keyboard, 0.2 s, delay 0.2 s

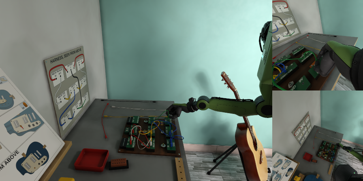R 185 559 915, -69 68 -24, -36 -3 93, 0, tips 19 35 107, 19 54 109, 7 45 63, -10 43 56. Base. Camera 1412, -1 38 92, 100 2 0

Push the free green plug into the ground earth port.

> f4
